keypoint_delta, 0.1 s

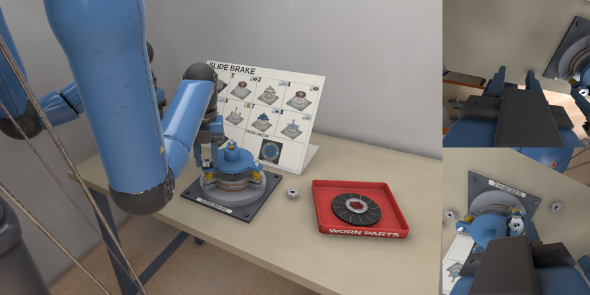R -59 466 702, 0 100 0, -100 0 2, 32. L -222 434 836, 0 100 0, 88 0 -47, 45. Base. Camera 586, -2 52 85, 100 4 0

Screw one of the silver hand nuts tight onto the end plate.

R500501500511500500489500501 L500500500 B500500500
